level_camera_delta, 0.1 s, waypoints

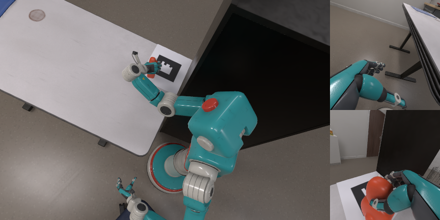R 68 798 513, 12 72 68, 98 -18 1, 36, tips 10 7 82, 13 53 83, 3 53 83, -9 50 80, -18 49 72. L -23 947 6, 15 47 87, 91 -40 6, 63, tips 10 8 81, 14 -69 82, 3 -70 83, -8 -70 80, -19 -69 68. Camera 1707, 14 93 33, 99 -15 0

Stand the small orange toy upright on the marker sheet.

R542507529500526500485t500523495i501488498m500493499r500497499l500500500 L499500499500500500500
